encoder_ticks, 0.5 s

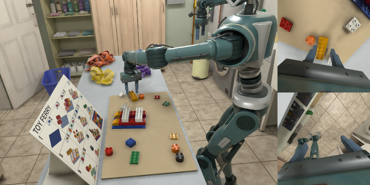R joints -12 117 20 122 -64 80 -142, 346 -333 249, 0 0 -100, 0 -100 0, 110. L joints 88 43 -104 79 -89 74 -5, 534 269 56, 0 0 -100, 66 75 0, 45. Torso joints 433. Base. Camera -108 1189 644, 48 -74 -47, -85 -52 -5
1906,3384,2270,3440,1315,2962,431,110,3048,2536,864,2953,1041,2894,1992,45,433,0,0,2048

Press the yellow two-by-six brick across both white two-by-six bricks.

1906,3384,2270,3440,1315,2962,431,110,3041,2510,869,2929,1046,2892,2006,45,433,0,0,2048
